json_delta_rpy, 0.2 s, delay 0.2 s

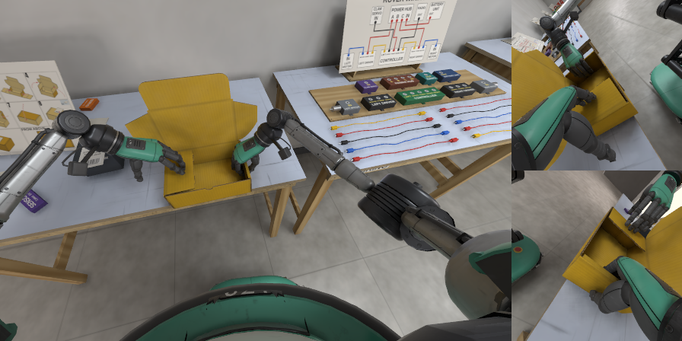R 486 -11 804, 0 1 -100, -17 99 1, 3, tips 16 40 122, 19 58 124, 5 59 124, -12 59 120, -27 59 109. L 445 241 878, 0 1 -100, -17 99 1, 96, tips 15 12 123, 21 -106 124, 4 -108 125, -13 -107 122, -28 -104 102. Base. Head -5 50. Camera 105 -7 1338, 58 -5 -81, -9 -100 1

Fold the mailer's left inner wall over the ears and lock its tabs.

{"right": {"grip": 0.00}, "left": {"position": {"x": 0.0, "y": -2.5, "z": -5.2}, "grip": 0.72, "thumb": {"thumb_x": 0.1, "thumb_y": -6.2, "thumb_z": 0.6}, "index": {"index_x": -0.1, "index_y": 8.0, "index_z": 0.3}, "middle": {"middle_x": -0.2, "middle_y": 6.1, "middle_z": 0.2}, "ring": {"ring_x": 0.1, "ring_y": 6.4, "ring_z": 0.1}, "little": {"little_x": 0.1, "little_y": 2.7, "little_z": 1.4}}}
